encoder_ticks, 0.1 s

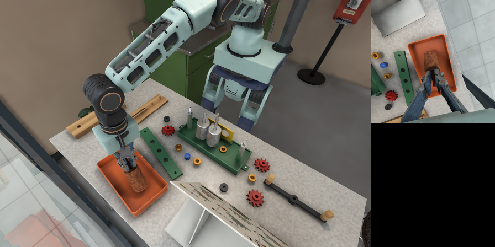R joints -5 65 -21 53 21 64 87, 697 -46 117, 1 0 -100, 98 -18 1, 12. Torso joints 437. Base. Camera 857 280 671, -55 -38 -75, -60 80 2
1992,2784,1814,2655,2286,2781,3035,12,437,0,0,2048

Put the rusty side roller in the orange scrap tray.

2012,2789,1815,2674,2284,2757,3010,0,437,0,0,2048
